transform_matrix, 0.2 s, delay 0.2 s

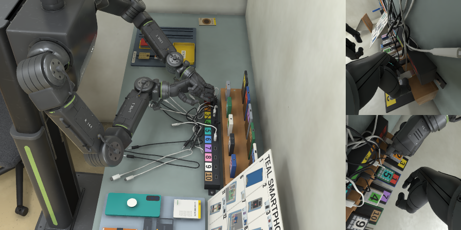R 484 55 139, 85 -51 -14, 53 83 17, 5, tips 15 27 91, 15 52 92, 5 36 62, -9 34 55, -18 33 50. L 536 173 56, 92 8 -39, -10 99 -4, 4, tips 14 -26 91, 15 -49 91, 5 -37 55, -8 -36 48, -18 -34 44. Base. Camera 492 -991 1109, -7 70 -71, 99 11 0
right matrix: -0.027 0.529 0.848 0.484 0.218 0.831 -0.512 0.055 -0.976 0.171 -0.138 0.139; gripper: 0.005; thumb: 0.015 0.027 0.091; index: 0.015 0.052 0.092; middle: 0.005 0.036 0.062; ring: -0.009 0.034 0.055; little: -0.018 0.033 0.050
left matrix: -0.384 -0.103 0.918 0.536 -0.078 0.994 0.079 0.173 -0.920 -0.041 -0.389 0.056; gripper: 0.004; thumb: 0.014 -0.026 0.091; index: 0.015 -0.049 0.091; middle: 0.005 -0.037 0.055; ring: -0.008 -0.036 0.048; little: -0.018 -0.034 0.044
base: 0.000 0.000 0.000

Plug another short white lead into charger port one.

right matrix: -0.027 0.530 0.848 0.484 0.218 0.831 -0.512 0.055 -0.976 0.171 -0.138 0.139; thumb: 0.015 0.027 0.090; little: -0.018 0.033 0.051
left matrix: -0.385 -0.102 0.917 0.536 -0.078 0.994 0.078 0.173 -0.920 -0.042 -0.390 0.052; gripper: 0.000; thumb: 0.015 -0.031 0.089; index: 0.016 -0.045 0.089; middle: 0.006 -0.037 0.055
